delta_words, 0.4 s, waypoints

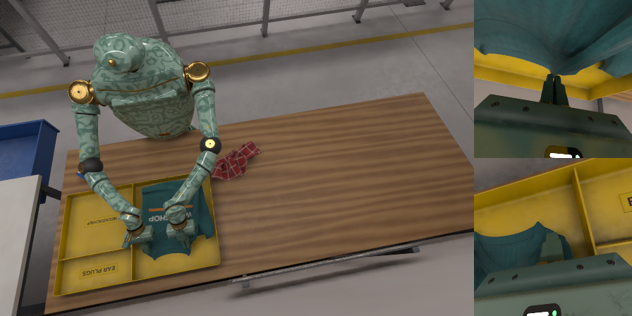R -432 1115 69, 12 80 -58, -98 2 -18, 0. L -250 1085 89, 10 81 -58, 98 1 18, 3. Base. Camera 1137, -2 91 42, 100 3 0

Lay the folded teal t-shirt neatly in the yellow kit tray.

R down 2 tipaway 0 open 4 L right 31 down 1 tipaway 0 close 1 B500500500
